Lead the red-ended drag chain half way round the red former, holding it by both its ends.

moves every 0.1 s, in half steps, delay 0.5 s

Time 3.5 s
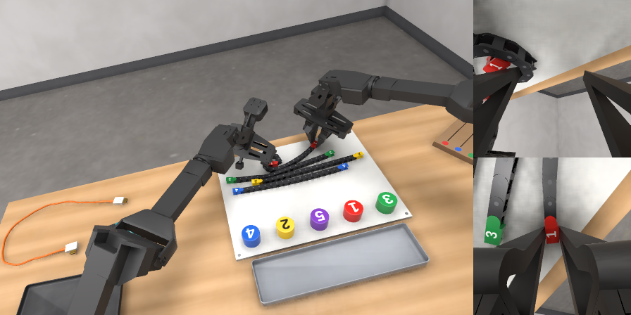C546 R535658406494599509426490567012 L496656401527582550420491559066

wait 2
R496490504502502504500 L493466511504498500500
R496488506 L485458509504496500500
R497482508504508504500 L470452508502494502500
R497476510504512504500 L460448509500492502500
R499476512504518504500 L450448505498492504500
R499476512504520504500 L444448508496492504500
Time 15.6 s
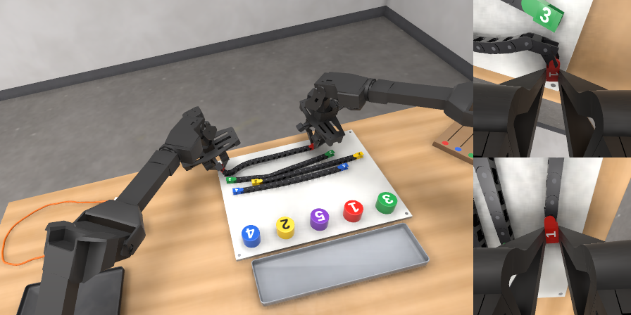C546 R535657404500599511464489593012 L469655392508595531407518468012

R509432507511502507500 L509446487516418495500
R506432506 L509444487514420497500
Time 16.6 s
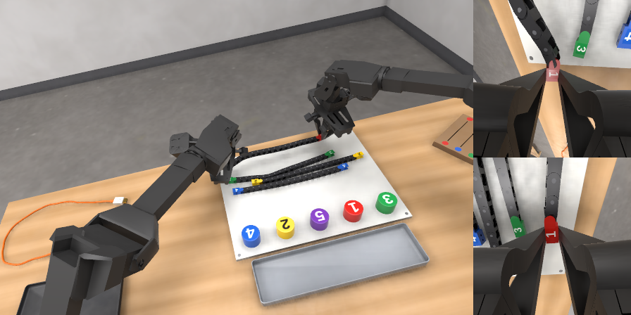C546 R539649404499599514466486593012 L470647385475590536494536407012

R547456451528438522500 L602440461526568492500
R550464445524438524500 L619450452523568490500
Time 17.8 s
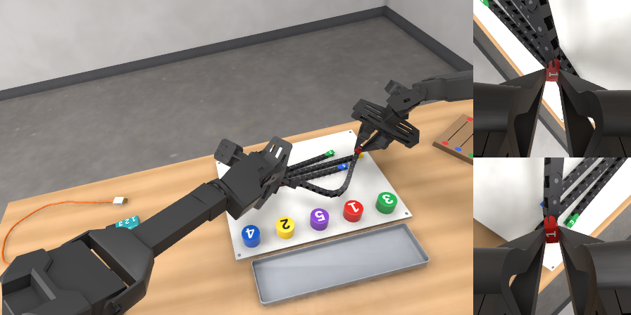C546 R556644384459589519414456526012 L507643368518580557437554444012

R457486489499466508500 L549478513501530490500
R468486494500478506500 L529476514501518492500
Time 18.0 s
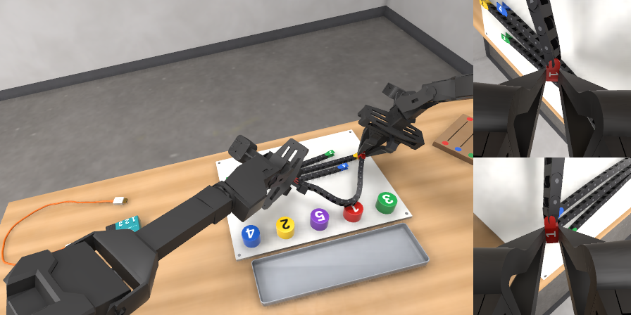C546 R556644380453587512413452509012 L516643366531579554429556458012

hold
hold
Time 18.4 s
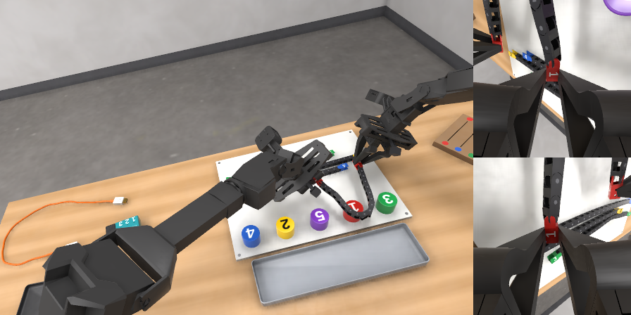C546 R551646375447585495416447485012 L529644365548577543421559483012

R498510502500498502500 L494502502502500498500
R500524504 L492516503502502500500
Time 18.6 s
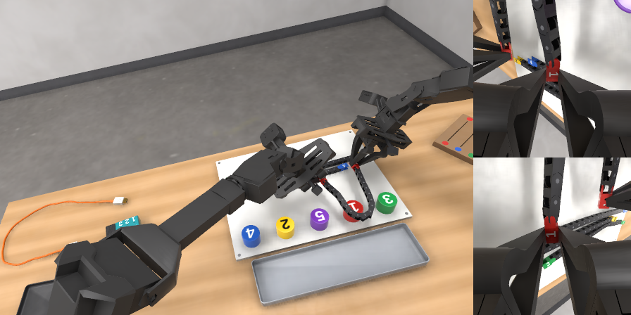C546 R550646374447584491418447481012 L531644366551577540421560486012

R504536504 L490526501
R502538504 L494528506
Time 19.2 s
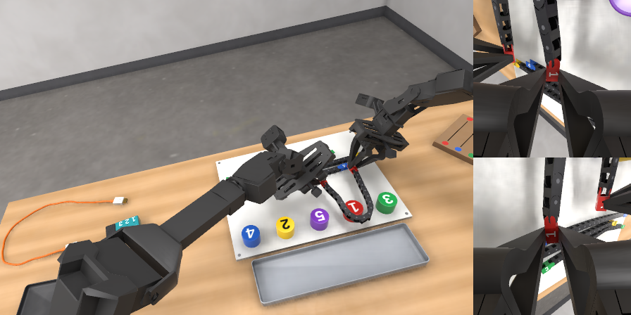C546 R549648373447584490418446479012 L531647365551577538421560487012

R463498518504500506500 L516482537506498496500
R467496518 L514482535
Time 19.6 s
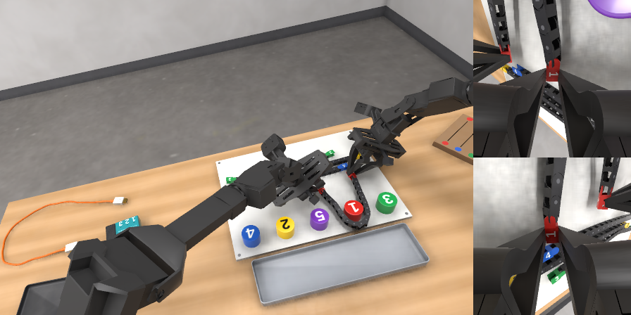C546 R549655374448584490418447480012 L530654366551577537420559487012

R479488513 L510476523
R483488511 L507474520
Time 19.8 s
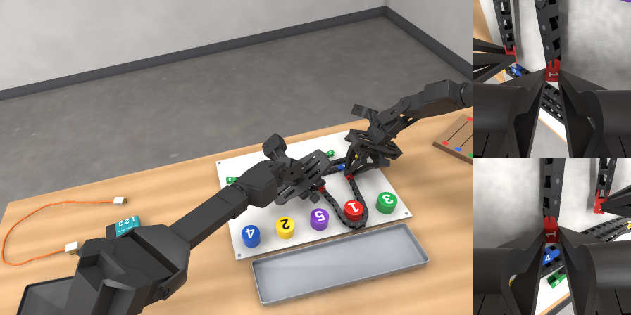C546 R547656375447584489418446479012 L531654368551577538420559488012

hold
hold
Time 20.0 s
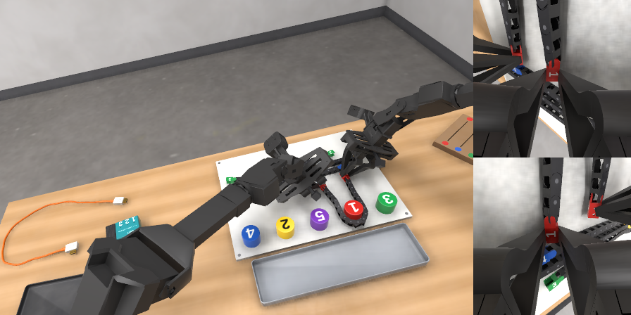C546 R546657375447584490418446479012 L532655370551577538420559487012

hold
R494484504
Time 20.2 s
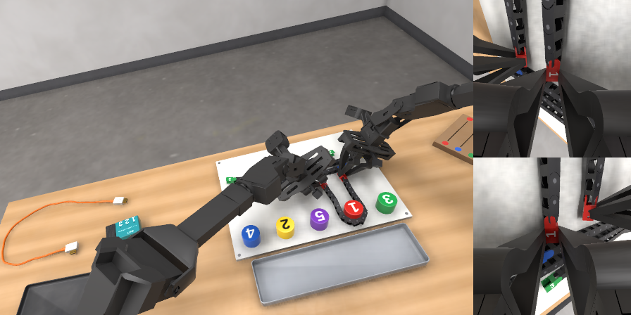C546 R544657376447584490418446479012 L533655371551577538420559487012

hold
hold
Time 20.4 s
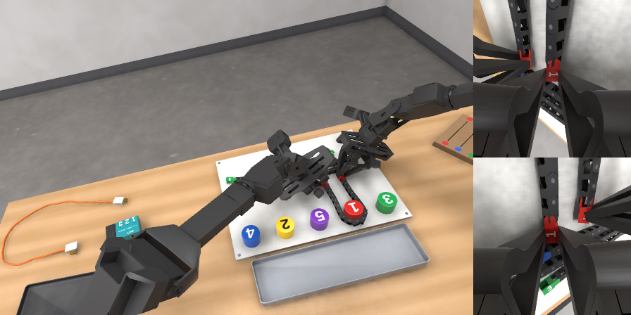C546 R544657376447584489419446478012 L534655371551577538420559488012

R494484506502500504500
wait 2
R494484506
hold
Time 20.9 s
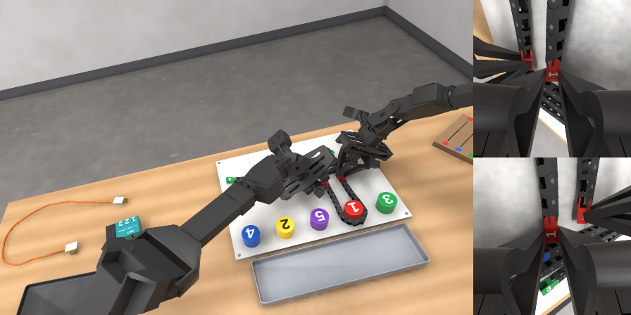C546 R543657375447584489419446478012 L534655371551577538420559488012

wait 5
R494484504502500504508 L497474516506498496510
L497474516506498496508
hold
hold
R503478510504500502500 L500464506
R509460513506502504500 L498444500506500496500
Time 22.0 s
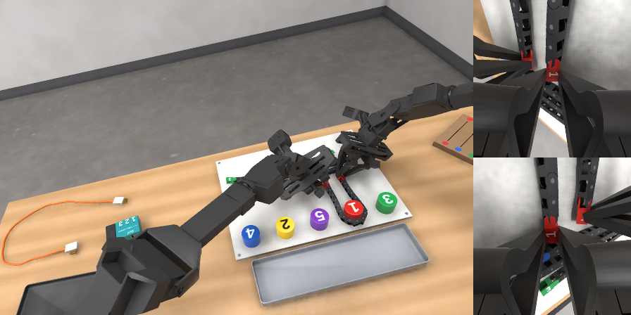C546 R543657375447584489419446478012 L534655371551577538420559488012

R521440515506502504517 L487418491508500493516
R539416509506502504500 L475388480
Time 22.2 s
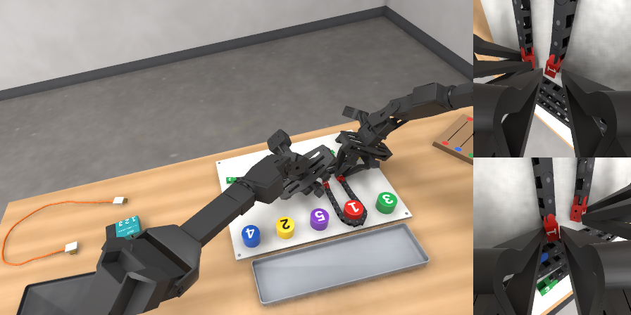C546 R543657375446584489419445479019 L534655372551577538420559488020

R552400501504500504534 L462364470509500491537
R563396490504500504500 L449358461
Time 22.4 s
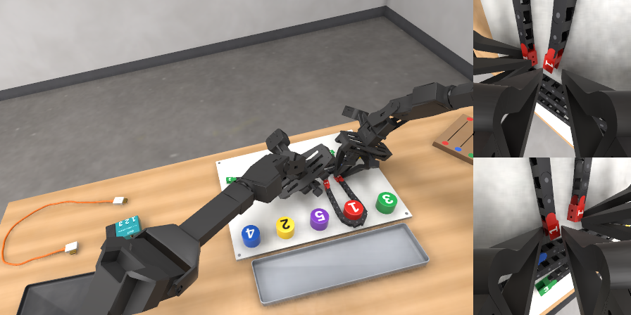C546 R543657375446584489419445479019 L533655372551577539420559488020

R567398484504500502523 L441368456508498493526
R565408482 L441382456
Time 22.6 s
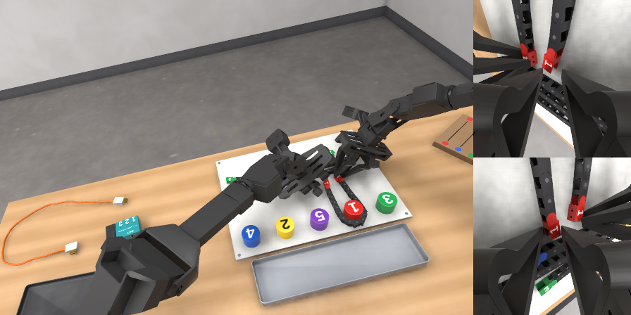C546 R543657375447584489419446479020 L533656372551577538420559487020

R559420480 L449396459
R549434483 L458410465
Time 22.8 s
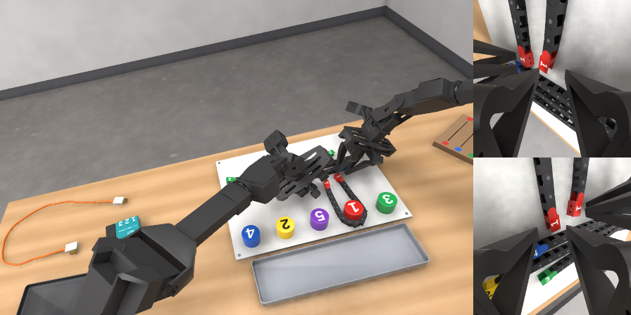C546 R545653376447584490419446479034 L531653370551578538420559487031

R535450488 L470424476
R522464493 L481438487
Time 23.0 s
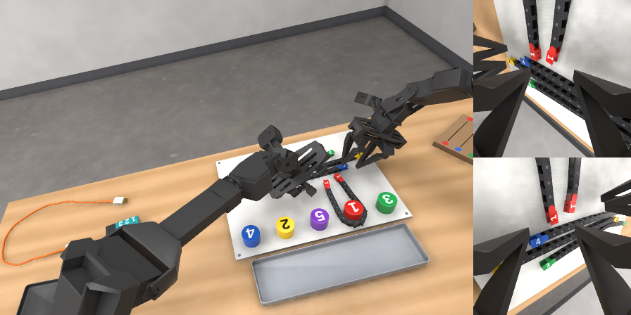C546 R550646376447584490419446479052 L528646366551577538420559488049

hold
hold
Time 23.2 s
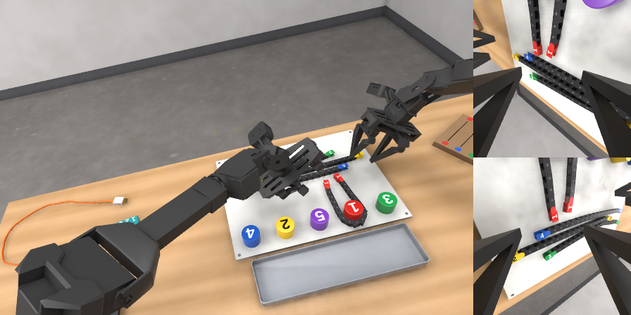C546 R555640374447584491418446479066 L523640362551577538420559487066

hold
hold
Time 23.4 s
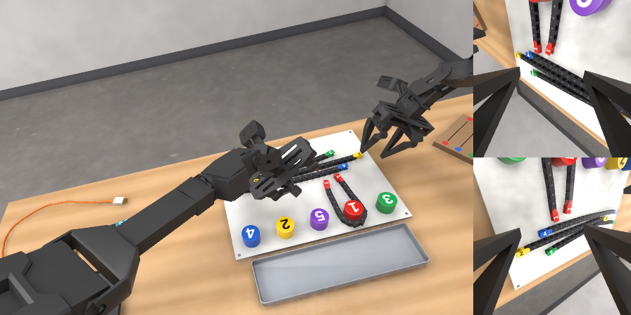C546 R560635373447584491418446479066 L519635359551577538420559487066

hold
hold
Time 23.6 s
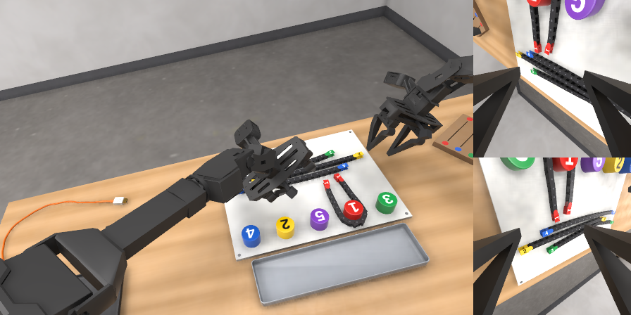C546 R562633372447584491418446479066 L517633357551577538421559487066

hold
hold
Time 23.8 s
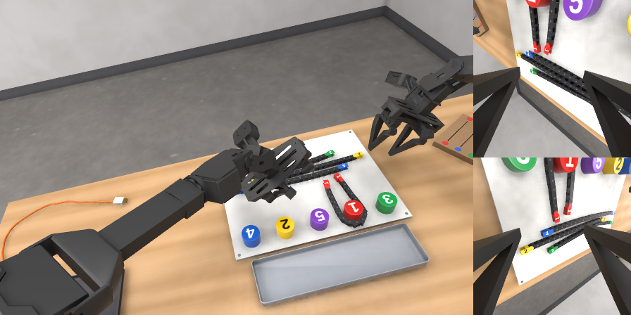C546 R562633372447584490418446479066 L517633357551577538420559487066

hold
hold
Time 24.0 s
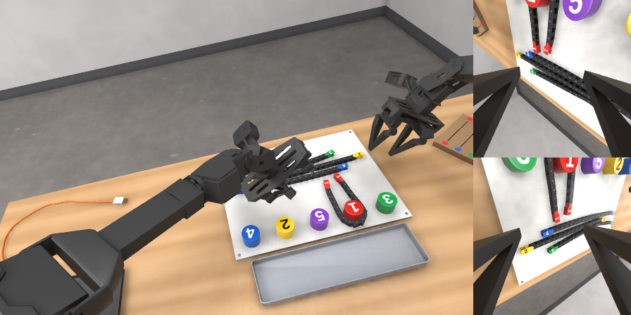C546 R562633372447584490418446479066 L517634357551577538420559487066

hold
hold
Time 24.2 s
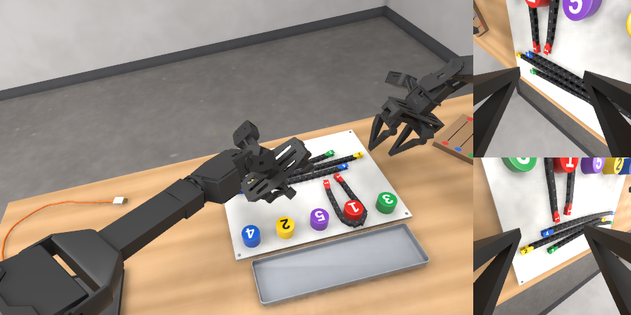C546 R562633371447584490418446479066 L517634357551577538420559487066

hold
hold
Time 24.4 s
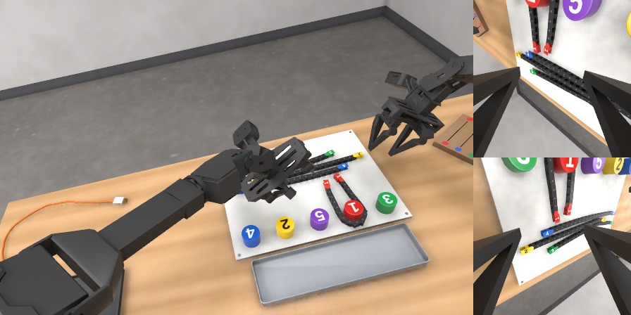C546 R562633371447584490418446479066 L517634357551577538420559487066

hold
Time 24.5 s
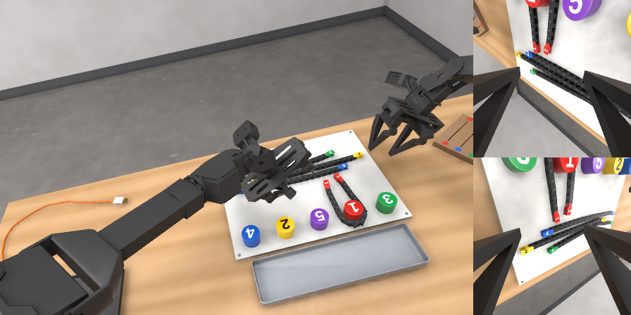C546 R562633371447584490418446479066 L517634357551577538420559487066

hold
L500454504
done
